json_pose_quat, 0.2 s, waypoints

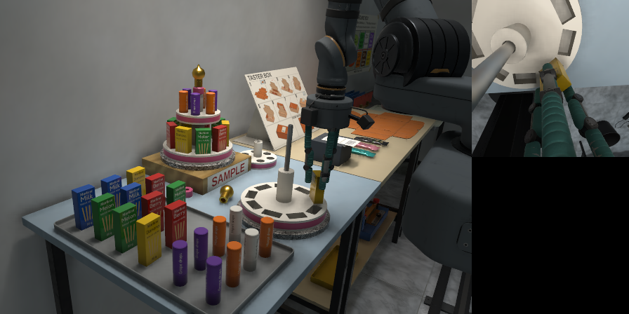R 400 -218 100, 0 -1 -100, 66 -75 1, 35. Base. Camera 103 573 447, 53 -77 -34, -82 -58 4
{"arm": {"position": [0.400, -0.218, 0.100], "rotation": [0.003, 0.935, 0.355, 0.001], "gripper": 0.035}, "base": [0.000, 0.000, 0.000]}

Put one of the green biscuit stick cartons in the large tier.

{"arm": {"position": [0.399, -0.216, 0.116], "rotation": [0.003, 0.936, 0.353, 0.001]}}
